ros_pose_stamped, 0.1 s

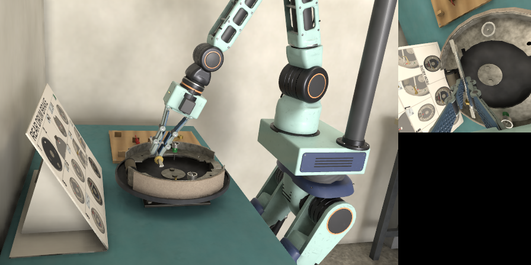R 450 31 117, 41 0 -91, -91 0 -41, 9. Base. Camera 631 1041 514, -26 -91 -32, -96 25 9
pose: {position: {x: 0.4502, y: 0.0308, z: 0.1174}, orientation: {x: -0.692, y: 0.691, z: -0.149, w: 0.147}}
gripper: {position: 0.0087}
base: {forward: 0.0000, left: 0.0000, turn_left: 0.000}

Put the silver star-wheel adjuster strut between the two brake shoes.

pose: {position: {x: 0.4478, y: 0.0409, z: 0.0974}, orientation: {x: -0.693, y: 0.690, z: -0.147, w: 0.148}}
gripper: {position: 0.0000}
base: {forward: -0.0001, left: -0.0001, turn_left: 0.000}
